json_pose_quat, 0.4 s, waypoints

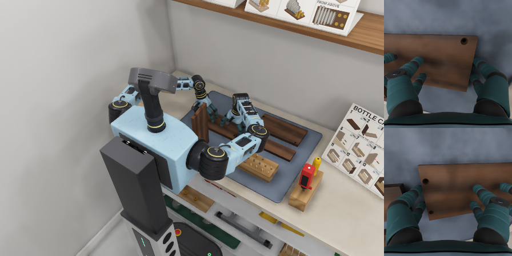R 554 -8 30, 0 21 -98, -1 98 21, 90, tips 18 -53 131, 19 53 131, -19 53 131, -19 -53 131. L 554 157 29, 0 -21 -98, 0 98 -21, 89, tips 19 53 131, 19 -53 131, -19 -53 131, -19 53 131. Base. Camera -508 -674 1291, 53 47 -71, 60 -79 -8
{"right": {"position": [0.554, -0.008, 0.030], "rotation": [0.001, -0.005, 0.994, 0.107], "gripper": 0.090, "thumb": [0.018, -0.053, 0.131], "index": [0.019, 0.053, 0.131], "middle": [-0.019, 0.053, 0.131], "ring": [-0.019, -0.053, 0.131]}, "left": {"position": [0.554, 0.157, 0.029], "rotation": [0.001, -0.002, 0.995, -0.103], "gripper": 0.089, "thumb": [0.019, 0.053, 0.131], "index": [0.019, -0.053, 0.131], "middle": [-0.019, -0.053, 0.131], "ring": [-0.019, 0.053, 0.131]}, "base": [0.000, 0.000, 0.000]}

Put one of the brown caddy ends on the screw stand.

{"right": {"position": [0.554, -0.002, 0.030], "ring": [-0.019, -0.052, 0.131]}, "left": {"position": [0.554, 0.150, 0.029], "gripper": 0.090}}
